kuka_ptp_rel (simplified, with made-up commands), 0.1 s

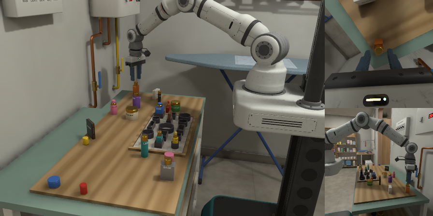R joints 27 62 63 0 55 -2, 676 -321 108, 0 0 -100, 42 91 0, 41. Torso joints 527. Base. Camera 237 1168 544, 18 -91 -37, -98 -20 2

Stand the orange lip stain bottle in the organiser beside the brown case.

PTP_REL {A1 0.00, A2 0.33, A3 -0.11, A4 0.00, A5 -0.23, A6 0.01}
